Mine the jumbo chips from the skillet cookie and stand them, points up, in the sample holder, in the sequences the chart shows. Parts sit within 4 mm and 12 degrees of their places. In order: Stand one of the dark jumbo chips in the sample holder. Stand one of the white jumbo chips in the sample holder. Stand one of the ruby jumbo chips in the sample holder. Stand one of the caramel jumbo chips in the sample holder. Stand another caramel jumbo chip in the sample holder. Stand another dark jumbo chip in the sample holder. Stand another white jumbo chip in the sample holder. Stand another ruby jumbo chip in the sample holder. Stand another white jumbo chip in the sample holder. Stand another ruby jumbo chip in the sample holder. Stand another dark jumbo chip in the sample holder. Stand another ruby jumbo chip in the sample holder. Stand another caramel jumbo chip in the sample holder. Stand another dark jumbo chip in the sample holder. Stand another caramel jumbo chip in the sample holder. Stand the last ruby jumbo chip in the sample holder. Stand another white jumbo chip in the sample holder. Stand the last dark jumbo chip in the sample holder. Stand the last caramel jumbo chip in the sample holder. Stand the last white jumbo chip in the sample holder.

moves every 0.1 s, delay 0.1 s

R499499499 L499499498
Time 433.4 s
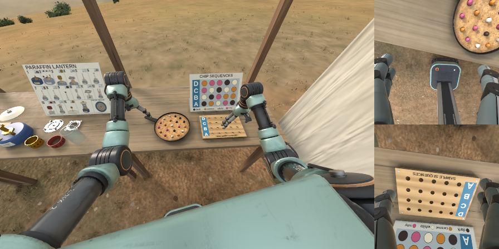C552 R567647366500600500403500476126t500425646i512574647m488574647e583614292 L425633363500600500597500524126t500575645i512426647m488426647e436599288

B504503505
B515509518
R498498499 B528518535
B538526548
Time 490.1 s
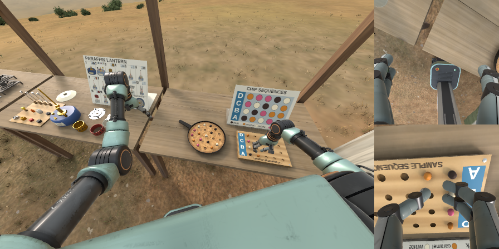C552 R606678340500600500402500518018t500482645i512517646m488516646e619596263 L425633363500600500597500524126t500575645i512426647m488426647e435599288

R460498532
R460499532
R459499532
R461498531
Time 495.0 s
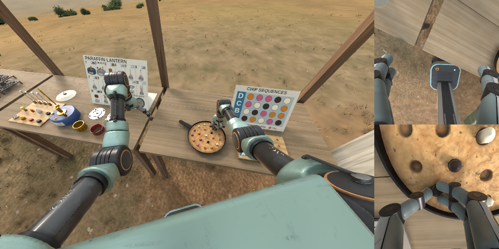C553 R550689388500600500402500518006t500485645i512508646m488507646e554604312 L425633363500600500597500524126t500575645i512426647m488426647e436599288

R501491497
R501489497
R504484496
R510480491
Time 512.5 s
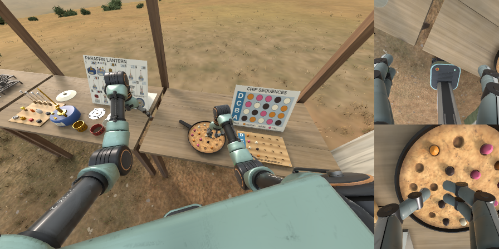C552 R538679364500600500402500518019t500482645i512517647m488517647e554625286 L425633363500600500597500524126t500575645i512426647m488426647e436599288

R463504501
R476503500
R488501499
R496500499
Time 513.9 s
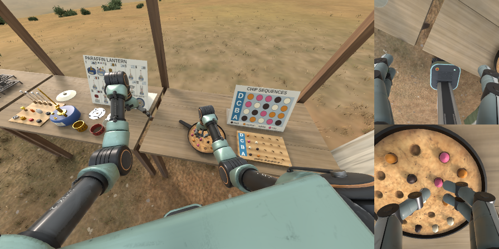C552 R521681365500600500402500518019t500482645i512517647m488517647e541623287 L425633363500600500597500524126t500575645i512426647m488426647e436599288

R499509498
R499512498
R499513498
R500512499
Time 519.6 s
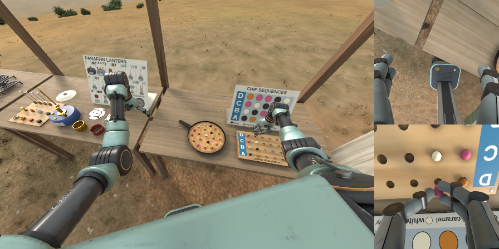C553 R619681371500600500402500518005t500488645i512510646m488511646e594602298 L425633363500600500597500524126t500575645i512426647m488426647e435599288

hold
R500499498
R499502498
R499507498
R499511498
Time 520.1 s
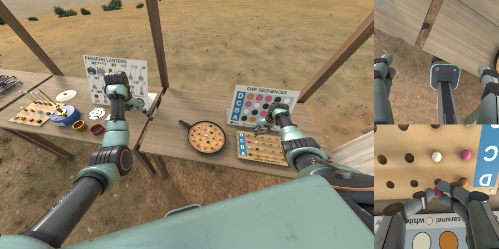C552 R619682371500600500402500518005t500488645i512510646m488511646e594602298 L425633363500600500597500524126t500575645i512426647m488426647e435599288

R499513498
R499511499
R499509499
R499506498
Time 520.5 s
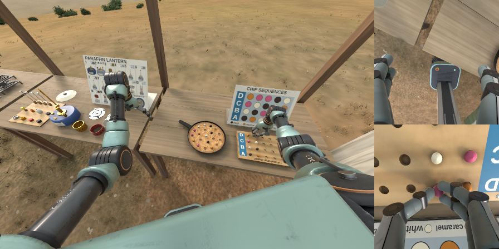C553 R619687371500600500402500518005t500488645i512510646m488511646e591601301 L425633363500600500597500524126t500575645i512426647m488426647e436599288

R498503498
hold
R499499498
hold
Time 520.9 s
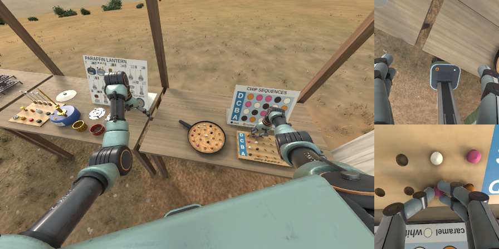C552 R619689371500600500402500518005t500488645i512510646m488511646e589600303 L425633363500600500597500524126t500575645i512426647m488426647e436599288

hold
Rt500507497i500495498m500494498
Rt500502499i500498499m500498499
R499498498t500499500i500501500m500501500
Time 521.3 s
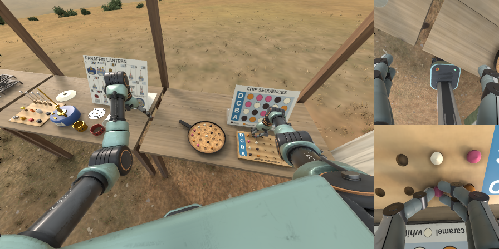C552 R619690371500600500402500518005t500488645i512510646m488511647e589600304 L425633363500600500597500524126t500575645i512426647m488426647e436599288

Rt500498500i500502500m500502500
Rt500497500i500503500m500503500
Rt500496500i500504500m500504500
Rt500494500i500506500m500505500
Rt500494500m500505500
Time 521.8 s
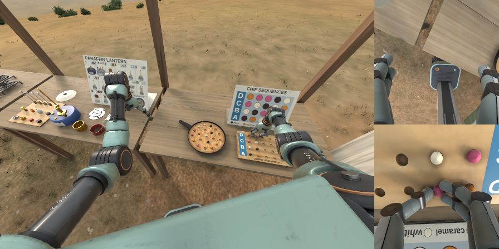C552 R619689371500600500402500518011t500485645i512513646m488514646e589600303 L425633363500600500597500524126t500575645i512426647m488426647e436599288

Ri500503500m500503500
Rm500501500
hold
R499493498t500504499i500497499m500497499
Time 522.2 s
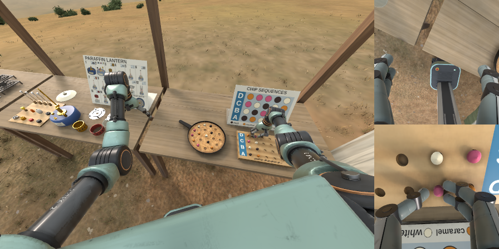C552 R619690371500600500402500518021t500480645i512518646m488518646e589600303 L425633363500600500597500524126t500575645i512426647m488426647e436599288

R499488498t500508498i500494499m500494499
R499482497t500510497i500493498m500493498
R496478498t500498501i500502501m500502501
R489477498
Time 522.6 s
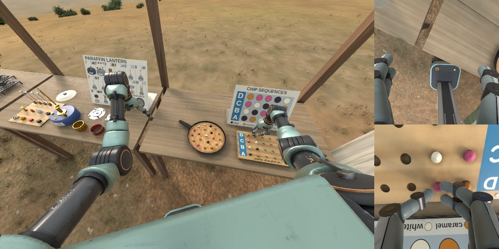C553 R619684371500600500402500518008t500488643i512512645m488512645e592602300 L425633363500600500597500524126t500575645i512426647m488426647e436599288

R478480499
R464487499
R453494499
R446497499
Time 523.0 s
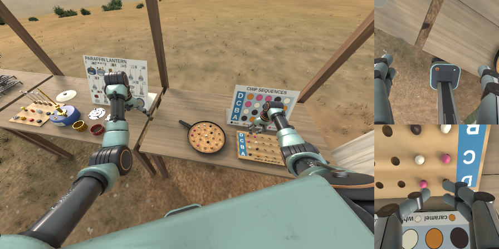C552 R608678371500600500402500518018t500482645i512517647m488517647e594606294 L425633363500600500597500524126t500575645i512426647m488426647e435599288

R445498499
R444499500
R444499500
R444498500
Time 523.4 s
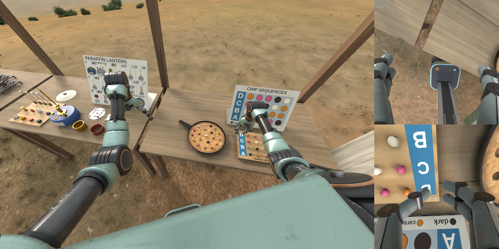C552 R585678372500600500402500518019t500482645i512517647m488517647e585613291 L425633363500600500597500524126t500575645i512426647m488426647e436599288

R443498499
R443499499
R444500500
R444501500
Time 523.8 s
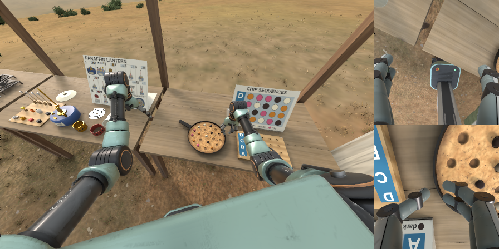C552 R561678372500600500402500518019t500482645i512517647m488517647e571619292 L425633363500600500597500524126t500575645i512426647m488426647e436599288

R445502500
R449504499
R455504500
R470503499
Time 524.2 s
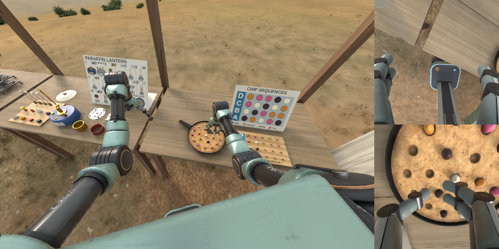C553 R538680372500600500402500518019t500482645i512517647m488517647e554620293 L425633363500600500597500524126t500575645i512426647m488426647e436599288

R481502499
R492501498
hold
hold
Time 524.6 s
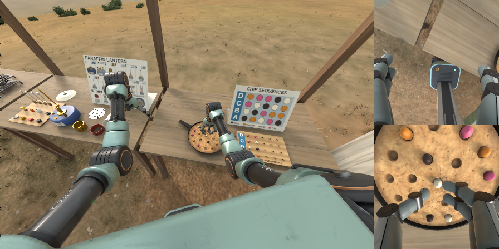C553 R531681372500600500402500518019t500482645i512517647m488517647e548620294 L425633363500600500597500524126t500575645i512426647m488426647e436599288

hold
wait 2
R501499499
R501499500
hold
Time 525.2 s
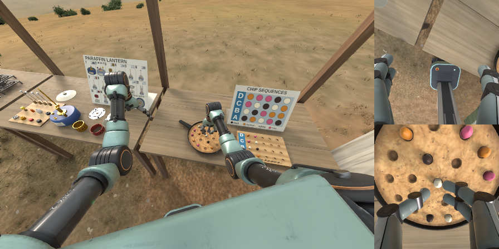C552 R532681372500600500402500518019t500482645i512517647m488517647e548620294 L425633363500600500597500524126t500575645i512426647m488426647e436599288

R500499499
hold
hold
R500503499
R500508499
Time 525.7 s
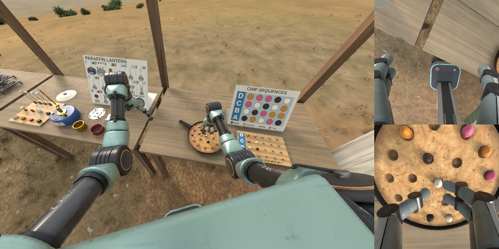C552 R532681372500600500402500518019t500482645i512517647m488517647e548620294 L425633363500600500597500524126t500575645i512426647m488426647e436599288

R499513499
R499514499
R500512498
R500509498
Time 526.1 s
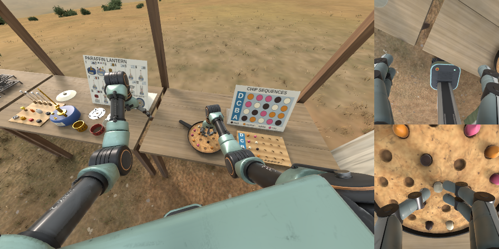C553 R531687372500600500402500518019t500482645i512517647m488517647e547619294 L425633363500600500597500524126t500575645i512426647m488426647e436599288

R500506499
R500504499
hold
hold
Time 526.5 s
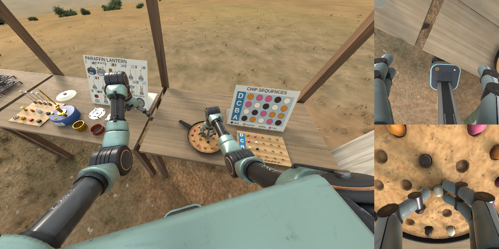C552 R532690372500600500402500518019t500482645i512517647m488517647e547619295 L425633363500600500597500524126t500575645i512426647m488426647e436599288

Rt500503500i500496500m500496500
Rt500504500i500495500m500495500
R500500499t500504500i500495500m500495500
Rt500504500i500495500m500495500
Rt500504500i500495500m500495500
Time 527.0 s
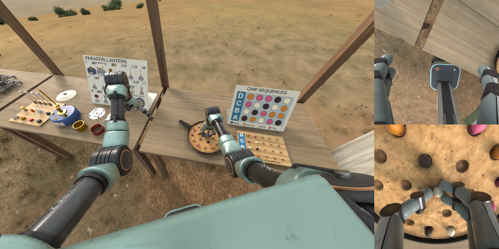C552 R531690373500600500402500518010t500485645i512513647m488513647e547619295 L425633363500600500597500524126t500575645i512426647m488426647e436599288

Rt500502500i500495500m500499500
Rt500502499i500498499m500498499
Rt500506498i500496498m500495498
Rt500509496i500494497m500492497
Rt500509496i500493497
Rt500509496i500492497m500492497
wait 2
R500498498
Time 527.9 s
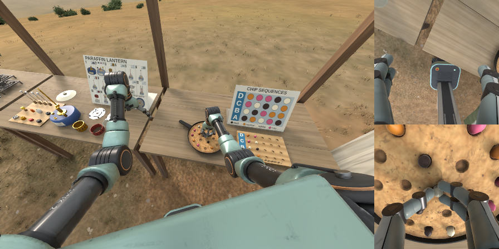C552 R531690373500600500402500518005t500488645i512510646m488510646e547619295 L425633363500600500597500524126t500575645i512426647m488426647e436599288

R500496498
R500495499
R500494499
R500491499
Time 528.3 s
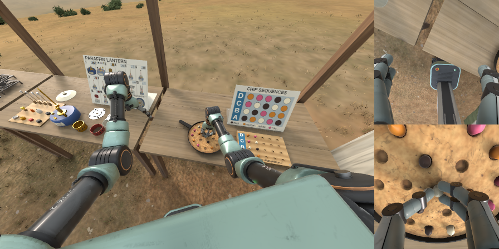C553 R531689372500600500402500518005t500488645i512510646m488510646e547619294 L425633363500600500597500524126t500575645i512426647m488426647e436599288

R501488498
R505484496
R512481493
R524481489
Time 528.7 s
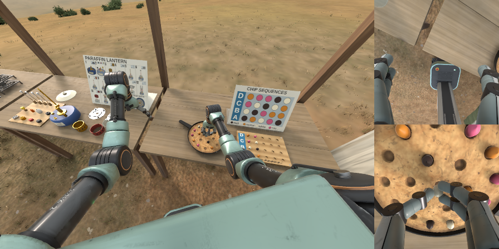C553 R532684372500600500402500518005t500488645i512510646m488510646e548620293 L425633363500600500597500524126t500575645i512426647m488426647e436599288

R536483484
R544489480
R547495478
R548498479
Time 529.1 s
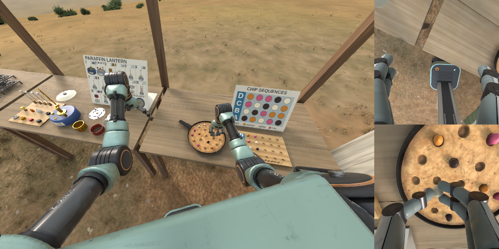C553 R546678366500600500402500518005t500488645i512510646m488510646e560623287 L425633363500600500597500524126t500575645i512426647m488426647e436599288

R548499478
R547499479
R547499479
R548499478
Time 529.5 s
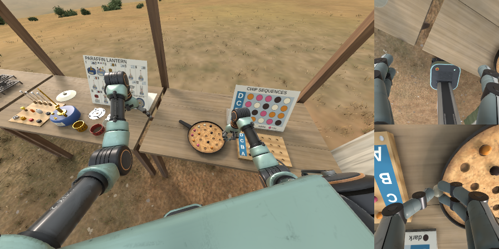C552 R566678357500600500402500518005t500488645i512510646m488510646e580622278 L425633363500600500597500524126t500575645i512426647m488426647e436599288

R548499477
R548499478
R546499479
R546499479
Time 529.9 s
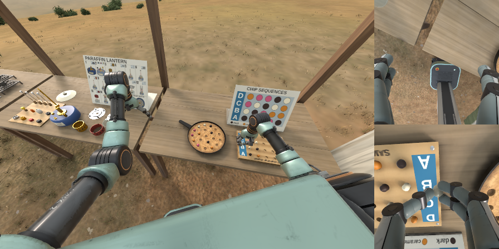C552 R587678348500600500402500518005t500488645i512510646m488510646e601613270 L425633363500600500597500524126t500575645i512426647m488426647e436599288

R547499478
R546501478
R546502478
R543503480
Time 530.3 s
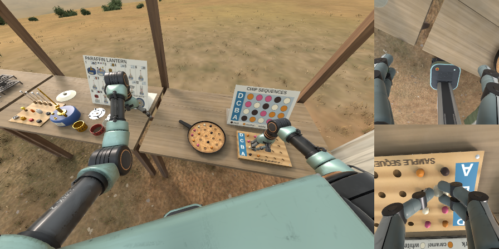C552 R607679340500600500402500518005t500488645i512510646m488510646e618597264 L425633363500600500597500524126t500575645i512426647m488426647e435599288

R538503482
R526503487
R515502492
R506500495
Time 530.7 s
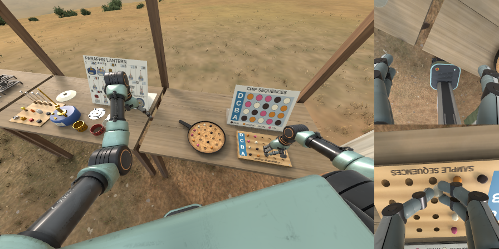C552 R623681333500600500402500518005t500488645i512510646m488510646e625585262 L425633363500600500597500524126t500575645i512426647m488426647e435599288

hold
hold
hold
hold
hold
